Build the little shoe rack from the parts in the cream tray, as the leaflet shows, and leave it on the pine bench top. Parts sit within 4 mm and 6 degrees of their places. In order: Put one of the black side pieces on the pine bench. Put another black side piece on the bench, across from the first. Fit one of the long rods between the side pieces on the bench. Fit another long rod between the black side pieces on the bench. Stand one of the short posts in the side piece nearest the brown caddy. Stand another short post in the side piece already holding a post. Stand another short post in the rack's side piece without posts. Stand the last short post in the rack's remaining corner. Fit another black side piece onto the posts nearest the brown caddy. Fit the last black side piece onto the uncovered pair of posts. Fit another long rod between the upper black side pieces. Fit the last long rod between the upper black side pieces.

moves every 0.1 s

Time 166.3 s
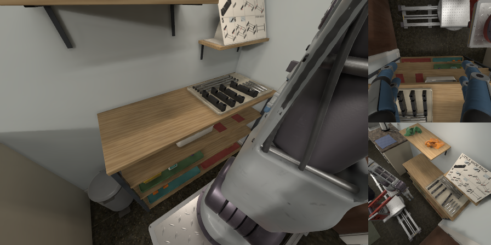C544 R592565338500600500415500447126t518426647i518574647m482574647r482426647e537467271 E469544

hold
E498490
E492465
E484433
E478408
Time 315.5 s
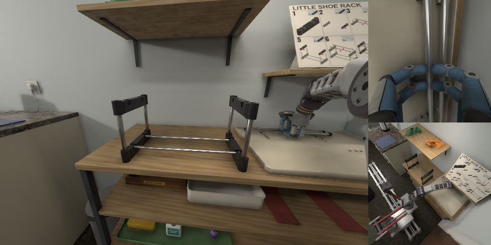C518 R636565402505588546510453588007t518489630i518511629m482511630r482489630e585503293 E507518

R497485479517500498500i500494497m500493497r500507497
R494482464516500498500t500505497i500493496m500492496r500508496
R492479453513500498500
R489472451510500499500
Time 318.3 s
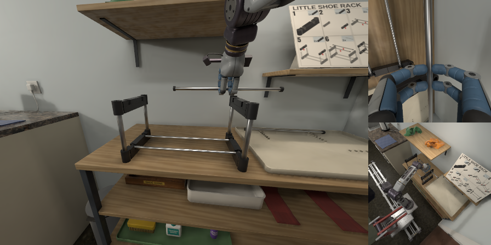C518 R537509372508576564509435576006t518489630i518511630m482511630r482489630e549480242 E507518

R444501507
R446502506
R451503506
R457504505
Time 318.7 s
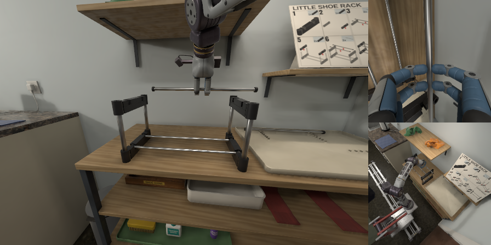C518 R515509374507576564509435576006t518489630i518511630m482511630r482489630e545481250 E507518

R463505505
R470504503
R476503503
R486502502
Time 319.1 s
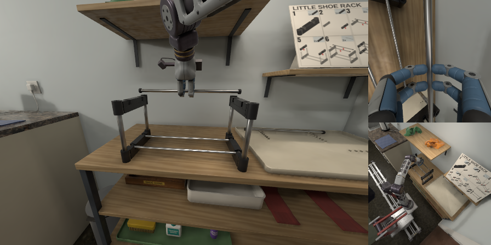C518 R502511376507576564509435576006t518489630i518511630m482511630r482489630e541482255 E507518

hold
hold
hold
R501501499
R501502499500499500500
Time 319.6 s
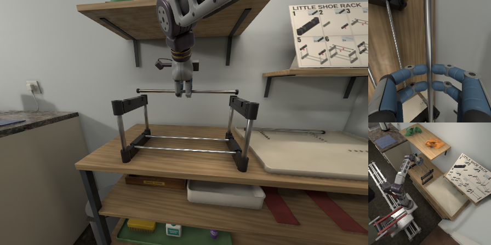C518 R501511376507576564509435576006t518489630i518511630m482511630r482489630e541482255 E507518

R501503499
R501504500
R501504499
R502504499
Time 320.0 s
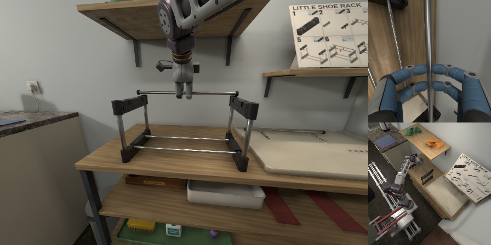C518 R502513376507576564508435576006t518489630i518511630m482511630r482489630e541482255 E507518

R501505499
R501506500
R500506500
R500505500
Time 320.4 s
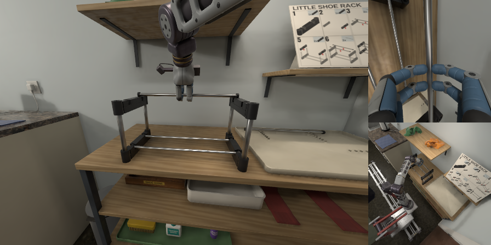C518 R502515376507576564508435576006t518489630i518511630m482511630r482489630e541482254 E507518

R500506500
R500506500
R500507500
R500506500
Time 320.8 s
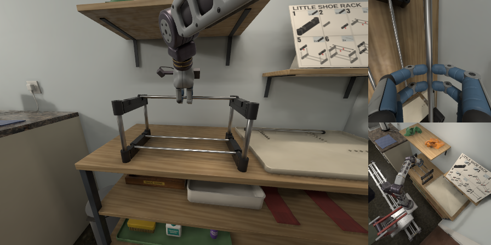C518 R502518376507576564508435576006t518489630i518511630m482511630r482489630e542482254 E507518

R500506500
R500506500
R500506500
R500506499
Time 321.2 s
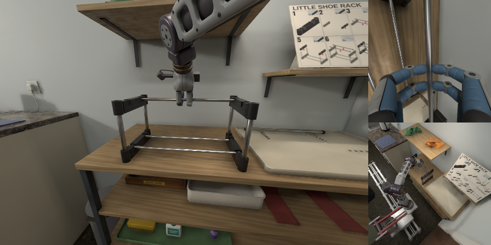C518 R502520376507576565508435576006t518489630i518512630m482512630r482489630e542482253 E507518

R500500500
hold
hold
hold
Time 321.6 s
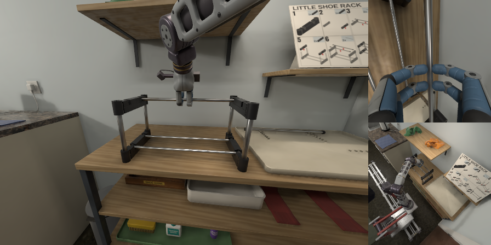C518 R502520376507576564508435576006t518490630i518512630m482512630r482489630e542482253 E507518

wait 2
Rt500502499i500495498m500495498r500505497
R500501500t500501500i500499500m500499500r500501500
Rt500499500i500501500m500501500r500499500
hold
Rt500498500i500501500m500501500r500498500
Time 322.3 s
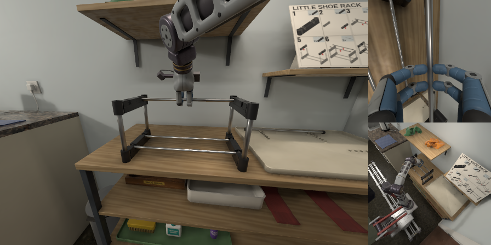C518 R502520376507576565508435576008t518489630i518513630m482513630r482489630e542482253 E507518

R499499499t500498500i500502500m500502500r500498500
R499493494t500495500i500505500m500505500r500495500
R500484488t500495500i500506500m500506500r500495500
R508476484t500496500i500503500m500503500
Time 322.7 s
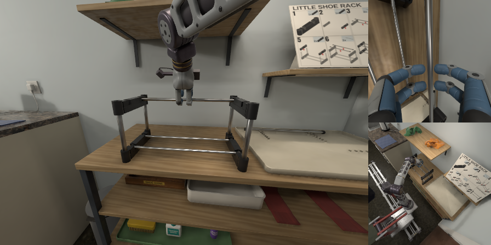C518 R502517373507576564508435576017t518484630i518517630m482517630r482485630e542482252 E507518

R519472484i500501501r500497501
R535473486
R546478488
R553487490
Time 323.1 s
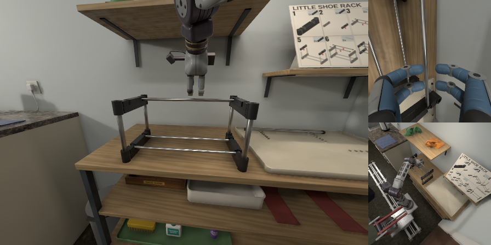C518 R514507368506576565508435576020t518483630i518518631m482518630r482482631e547481244 E507518

R556495490
R557499491
R557500491501501500500
R557502492
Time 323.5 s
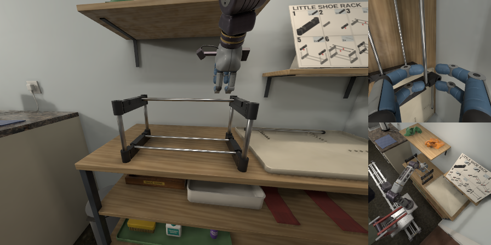C518 R536506364506576565508435575020t518482630i518518631m482518630r482482631e551480235 E507518

R558504492
R557508495
R556513497
R554518500
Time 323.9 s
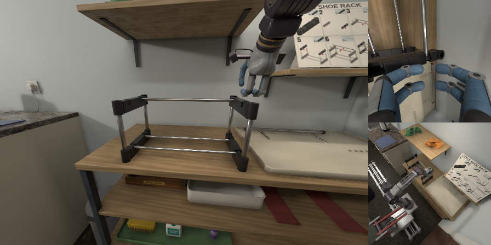C518 R559509362506576565508434575020t518482630i518518631m482518630r482482631e550480230 E507518

R553521502
R552525504
R551527504
R550528506
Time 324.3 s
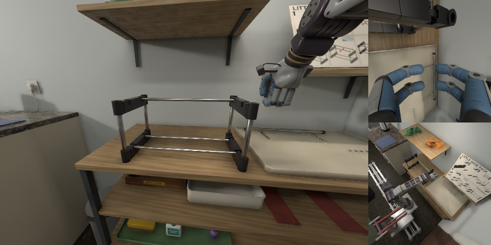C518 R579518364506575565508434575020t518482630i518518631m482518630r482482631e550480234 E507518

R550528506
R550528505501501499500
R550528506
R548529510
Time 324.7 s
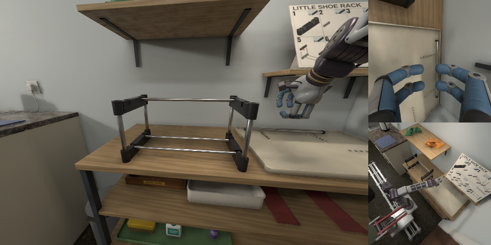C518 R599529367507575566508434574020t518482630i518518631m482518630r482482631e553480242 E507518

R545530516
R537531526
R528531535
R518529544
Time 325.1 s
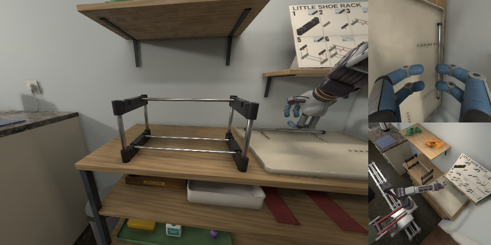C518 R615541376507575566508434574020t518482630i518518631m482518630r482482631e562483256 E507518

R511526548501500500500
R509526550
R511524548500500500500
R519523540498500500500
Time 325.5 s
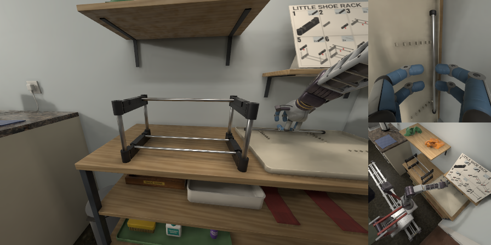C518 R619552396507575566508434574020t518482630i518518631m482518630r482482631e571489274 E507518

R528519531497500500500
R532516521496501500500
R531513515496501500500
R527510510497500500500
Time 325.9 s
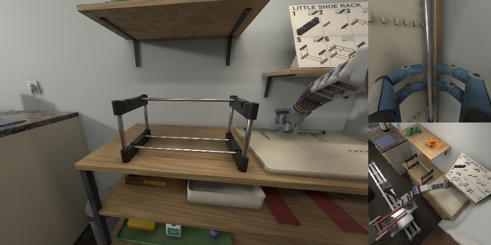C518 R631558406507579562509438578020t518482630i518518631m482518630r482482631e580497287 E507518

R522508507498500501500
R513504504
hold
hold
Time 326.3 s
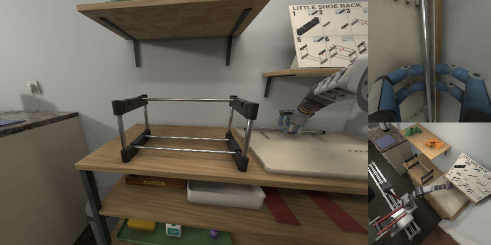C518 R636560408506580560509440579020t518482630i518518631m482518630r482482631e584501291 E507518

hold
R500502501497500500500t500502501i500498500m500499501r500502500
R500504503494500500500t500502500i500497499m500498500r500502499
R500508505491500501500t500504498i500494497m500495497r500506497
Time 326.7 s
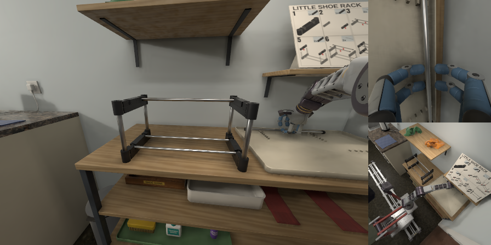C518 R636562409506583556509444582016t518484630i518516630m482517630r482484630e584503293 E507518

R500509505490500501500t500500499i500499500m500499500r500501500
R500510504488500501500t500499501
R500508503489500501500
R500507503490500502500
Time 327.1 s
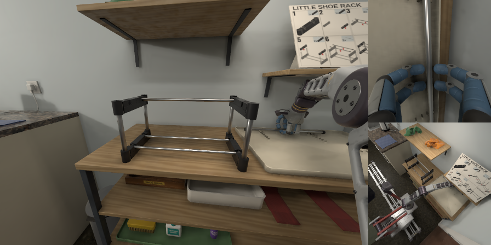C518 R636565410505590543510457590015t518484631i518515630m482516630r482484630e587510301 E507518

R500506502492500501500
R500505502493500501500
R500505501495500500500
hold
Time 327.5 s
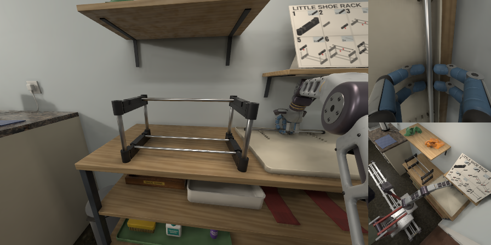C518 R636566410504594535511465593015t518484631i518515629m482516630r482484630e589515306 E507518

R500505501499500500500i500501501
hold
Ri500502502
Rm500501502
Rt500504500i500498502m500498502r500503501
Rt500505499i500497501m500496501r500505500
Rt500505500i500496501m500496501
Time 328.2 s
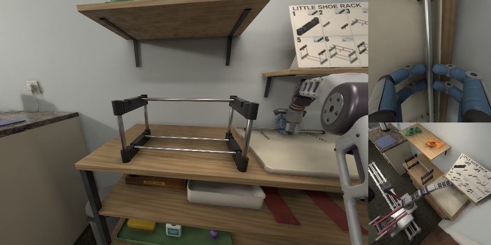C518 R636566410504594535511465593010t518487631i518513629m482513630r482486631e589516306 E507518

Rt500500499i500500501m500500501r500501500
Rt500501499i500497499m500497499r500504498
R501504500t500502498m500496498r500504497
R501502500501500500500t500503499i500496499r500505498
